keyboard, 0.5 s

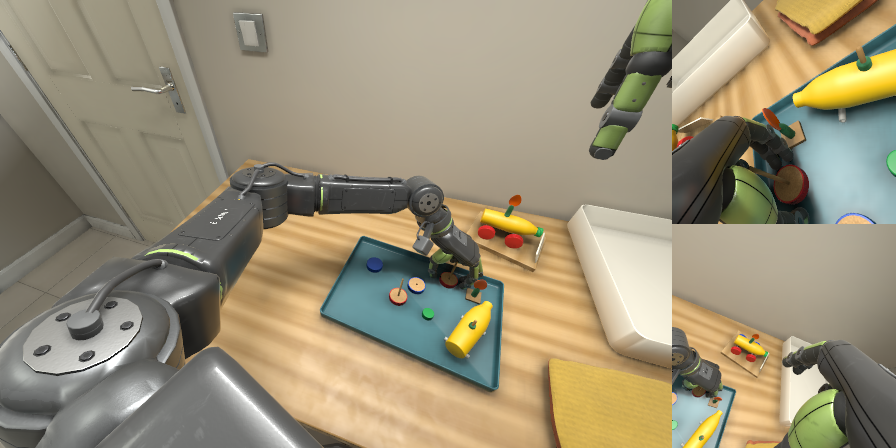R 240 104 242, 0 100 0, 61 0 79, 96, tips 15 -12 123, 24 105 124, 6 106 125, -10 40 66, -21 39 60. L 254 528 373, -1 100 0, -95 -1 31, 48, tips 15 -15 124, 24 -78 125, 6 -78 125, -10 -40 66, -21 -40 60. Base. Camera 1349, 0 70 72, 100 0 0

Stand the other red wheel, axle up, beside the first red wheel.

L> f3 x16 thumb 0 -7 0 index 0 9 0 middle 0 10 0
